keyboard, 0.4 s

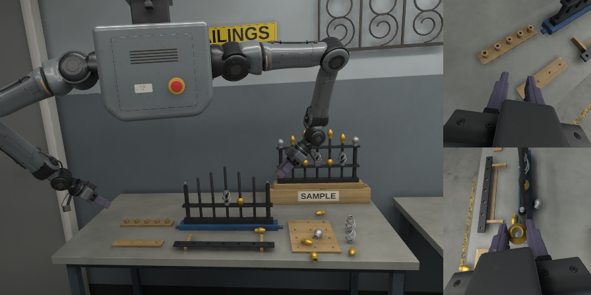R 219 453 1342, -70 71 -2, -3 0 100, 31. L -522 530 1310, 56 70 44, 62 0 -79, 29. Base. Camera 1468, -1 24 97, 100 6 0

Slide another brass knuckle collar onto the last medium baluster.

R> a65 r65 w6 q21 x31
